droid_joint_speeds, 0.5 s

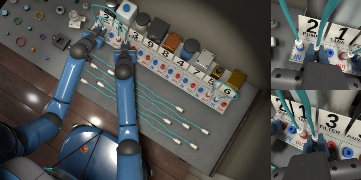R joints -35 27 67 -5 -46 6, 638 163 59, 65 38 -66, 51 -86 1, 13. L joints 10 8 94 6 -55 -9, 639 291 61, 74 4 -67, 4 -100 -1, 12. Torso joints 642. Base. Camera 274 -115 1497, 14 9 -99, 52 -86 0

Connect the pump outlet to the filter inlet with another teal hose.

[-0.01, -0.11, 0.35, 0.00, -0.13, -0.02, 1.00, 0.00, -0.08, 0.27, 0.01, -0.08, 0.01, 1.00, 0.001, 0.000, 0.000, 0.000]
